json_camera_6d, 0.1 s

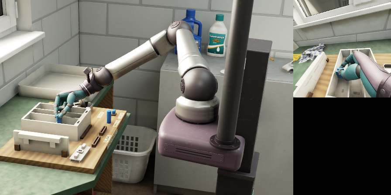R -340 69 1632, -28 88 -40, -95 -18 27, 0, tips 15 40 124, 16 54 125, 7 45 63, -10 43 55, -22 42 51. Base. Camera 819, 4 -92 -39
{"arm": {"position": [-0.340, 0.069, 1.632], "rotation": [-0.160, -0.448, -0.879, -0.947, -0.182, 0.265], "gripper": 0.000, "thumb": [0.015, 0.040, 0.124], "index": [0.016, 0.054, 0.125], "middle": [0.007, 0.045, 0.063], "ring": [-0.010, 0.043, 0.055], "little": [-0.022, 0.042, 0.051]}, "base": [0.000, 0.000, 0.000]}

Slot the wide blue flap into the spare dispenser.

{"arm": {"position": [-0.341, 0.063, 1.629], "rotation": [-0.161, -0.450, -0.878, -0.947, -0.181, 0.266], "gripper": 0.000, "thumb": [0.015, 0.039, 0.124], "index": [0.016, 0.055, 0.125], "middle": [0.007, 0.045, 0.063], "ring": [-0.010, 0.043, 0.055], "little": [-0.021, 0.042, 0.051]}, "base": [0.000, 0.000, 0.000]}
